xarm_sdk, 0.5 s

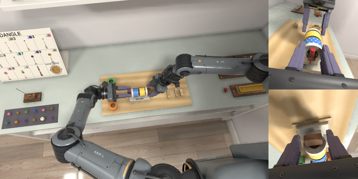R 463 172 890, 1 43 -90, -100 1 0, 55. L 466 299 903, -2 -99 -14, -100 2 0, 34. Base. Camera 140 308 1752, 37 -5 -93, -14 -99 -1
right.set_servo_cartesian([463.1, 172.2, 890.4, -179.9, 25.4, -90.7])
right.set_gripper_position(495)
left.set_servo_cartesian([466.3, 299.3, 902.7, 179.9, -81.8, -90.8])
left.set_gripper_position(306)
base.move(0.0, 0.0, 0.0)

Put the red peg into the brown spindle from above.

right.set_servo_cartesian([462.2, 143.2, 911.5, -179.9, 25.4, -90.7])
right.set_gripper_position(504)
left.set_servo_cartesian([466.6, 330.5, 920.7, 179.8, -81.7, -90.7])
